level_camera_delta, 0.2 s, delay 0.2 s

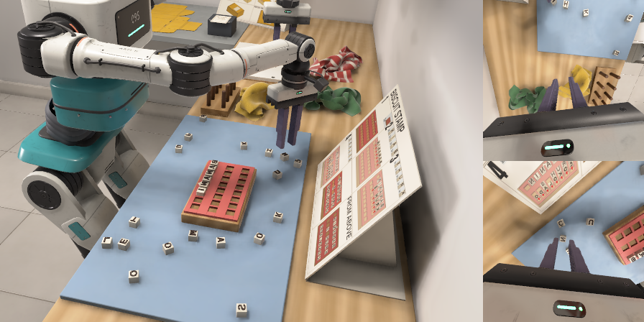R 152 594 1013, -1 100 0, -85 -1 -53, 27. L 144 463 1257, 0 100 0, -100 0 -4, 27. Base. Camera 664, 3 55 84, 100 -5 0

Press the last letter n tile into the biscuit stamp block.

R501511500500499500500 L500500500 B500500500
